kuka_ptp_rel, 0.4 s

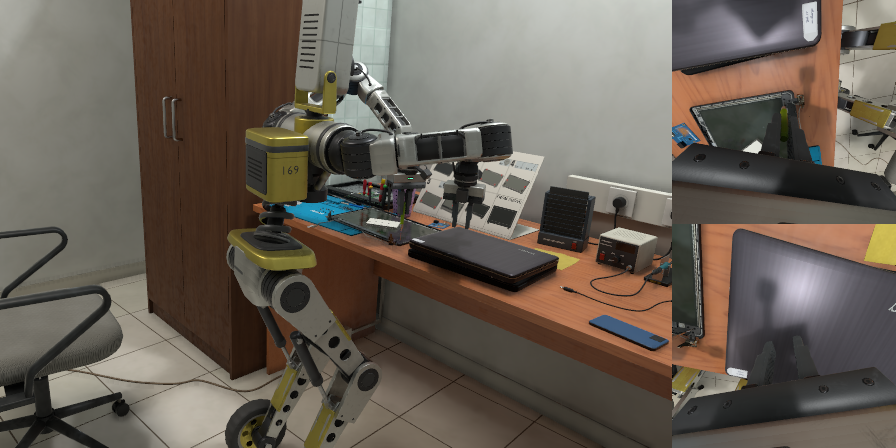R joints 102 36 -111 100 -83 72 23, 459 -143 856, 4 4 -100, 62 -79 0, 26. L joints 124 6 -131 106 -60 53 156, 374 25 862, -1 3 -100, -98 18 1, 10. Torso joints 337. Base. Camera -671 -1324 1320, 49 82 -29, 86 -50 4

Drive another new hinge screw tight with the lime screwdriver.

R: PTP_REL {A1 -0.03, A2 -0.02, A3 0.00, A4 -0.07, A5 0.02, A6 0.00, A7 -0.06}
L: PTP_REL {A1 0.11, A2 -0.83, A3 -1.18, A4 -0.27, A5 0.93, A6 -1.32, A7 6.82}
L: GRIP(0.2)
